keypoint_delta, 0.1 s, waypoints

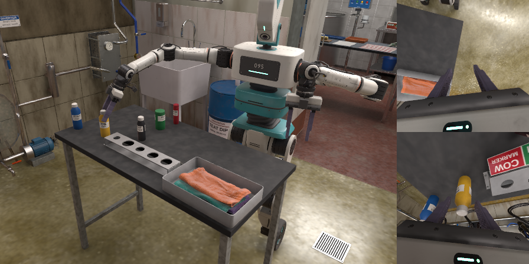R -464 678 1494, -46 87 -18, 37 0 -93, 71. L 411 574 1129, -4 99 -14, 95 0 -30, 64. Base. Camera 791, 1 45 89, 100 -3 0

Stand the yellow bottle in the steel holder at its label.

R499512499505502494499502510 L500500499498501500499501502 B500500500
